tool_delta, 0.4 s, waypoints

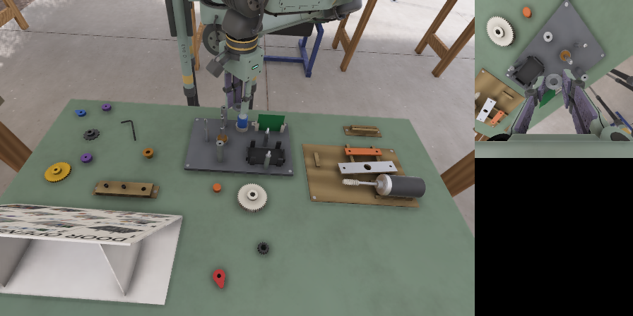R 19 397 472, 1 100 0, -68 0 74, 30. Base. Camera 1411, 3 80 60, 100 -4 0

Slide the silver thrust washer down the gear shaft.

R526534524499501510491 B500500500
